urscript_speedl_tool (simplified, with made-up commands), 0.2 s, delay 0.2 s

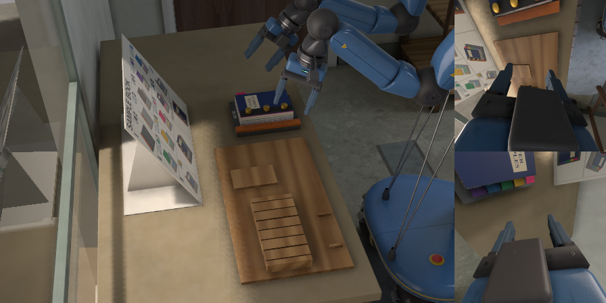R 45 1000 1604, -63 76 -15, -76 -64 -11, 70. L 119 948 1311, -30 95 -5, 93 29 -22, 70. Base. Camera 1109, -3 64 77, 100 5 0

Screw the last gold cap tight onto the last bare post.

halt
